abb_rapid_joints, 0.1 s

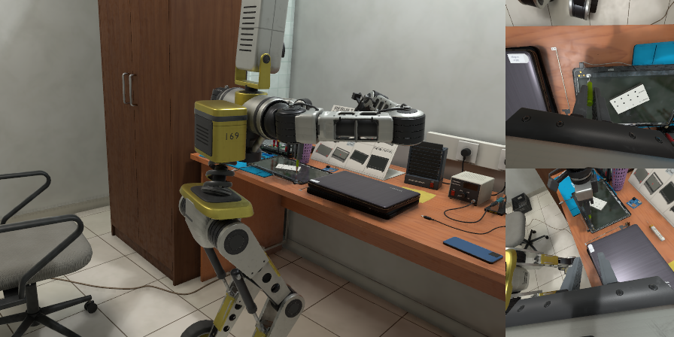R joints 98 54 -90 119 -60 54 -32, 379 -54 997, 0 71 -71, 100 0 0, 30. L joints 76 53 -79 116 -98 95 60, 392 207 862, -1 2 -100, 3 100 2, 10. Torso joints 343. Base. Camera -632 -1185 1320, 48 83 -29, 87 -49 4
T_ROB_R: MoveAbsJ [98.1,54.3,-89.8,118.5,-60.2,53.9,-32.3], vmax, fine, tool0;
T_ROB_R: g_MoveTo 29.9;
T_ROB_L: MoveAbsJ [76.2,52.6,-78.7,115.6,-97.5,95.3,60.3], vmax, fine, tool0;
T_ROB_L: g_MoveTo 10.2;
Set_torso [343.1];
Set_base [0.0,0.0,0.0];

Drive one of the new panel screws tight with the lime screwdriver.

T_ROB_L: MoveAbsJ [74.9,52.0,-77.0,115.3,-98.0,96.4,90.3], vmax, fine, tool0;
T_ROB_L: g_MoveTo 0.2;
